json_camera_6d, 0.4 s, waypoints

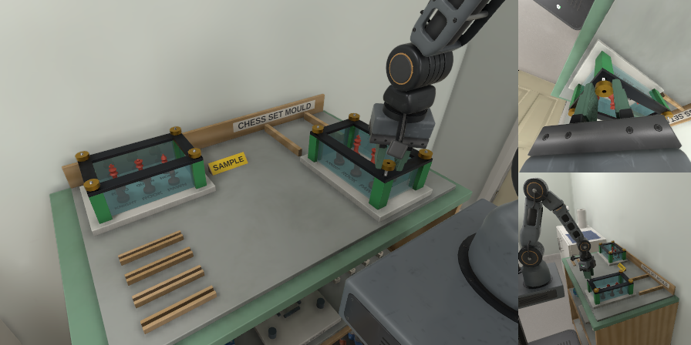R 249 -26 634, 2 75 66, -98 -12 16, 26. Base. Camera 495, -1 -81 -58
{"arm": {"position": [0.249, -0.026, 0.634], "rotation": [-0.201, 0.650, -0.733, -0.979, -0.118, 0.163], "gripper": 0.026}, "base": [0.000, 0.000, 0.000]}

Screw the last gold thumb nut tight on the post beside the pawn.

{"arm": {"position": [0.249, -0.019, 0.637], "rotation": [-0.201, 0.643, -0.739, -0.979, -0.119, 0.163], "gripper": 0.000}, "base": [0.000, 0.000, 0.000]}
